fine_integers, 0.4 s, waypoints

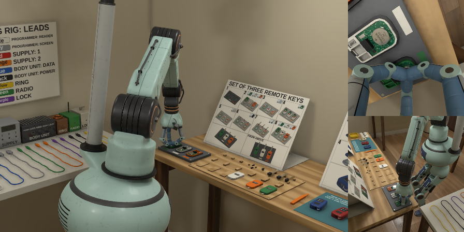R 320 494 13, 1 1 -100, -74 67 0, 0, tips 0 -5 131, 6 4 131, -5 4 131. Base. Camera -509 -1327 770, 40 87 -30, 91 -41 2
31969,49375,1328,-12759,28593,145,0,0,-526,13095,645,407,13077,-541,449,13130,0,0,0

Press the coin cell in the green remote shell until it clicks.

31917,49253,1798,-12745,28686,64,1232,0,1035,11935,-1345,-785,11319,1540,-939,11175,7,-7,-1
